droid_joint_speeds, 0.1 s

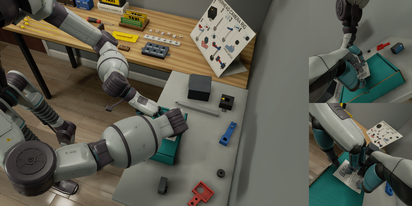R joints 91 27 -93 76 108 -51 -51, 753 20 85, 1 0 -100, 4 100 0, 20, tips 21 38 153, 30 78 154, 6 78 154. L joints 46 29 -53 117 -3 -77 54, 673 19 99, 32 1 -95, -94 9 -32, 24, tips 21 -33 153, 30 -77 154, 5 -77 155. Torso joints 528. Base. Camera 833 -576 1008, -17 61 -78, 96 27 0

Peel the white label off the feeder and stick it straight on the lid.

[0.00, 0.00, 0.00, -0.01, 0.00, 0.00, -0.01, 0.83, -0.002, 0.015, -0.003, -0.001, -0.021, -0.010, 0.000, 0.000, 0.000, -0.05, 0.01, -0.01, 0.10, -0.04, -0.07, 0.01, 0.83, -0.001, -0.020, -0.009, 0.000, 0.000, 0.000, 0.000, 0.000, 0.000, 0.000, 0.000, 0.000, 0.00]
